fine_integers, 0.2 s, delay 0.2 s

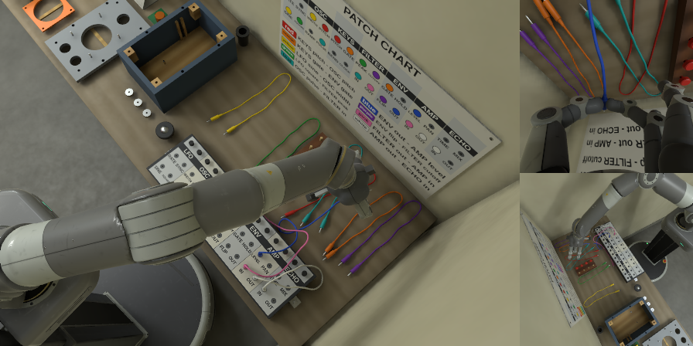R 699 -395 102, 29 -26 -92, 52 85 -7, 3, tips 0 -17 158, 30 95 176, 0 9 161, -30 95 176. Base. Camera 311 -425 1184, 23 22 -95, 66 -75 -2
69941,-39509,10175,7368,26719,-2430,306,0,-1694,15825,3034,9517,17574,0,942,16072,-3034,9514,17568,0,0,0

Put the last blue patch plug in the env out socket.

64501,-37187,18695,2648,28774,-6498,0,0,-294,15030,3034,9818,17473,0,-1168,14672,-3034,9818,17464,-17,0,4
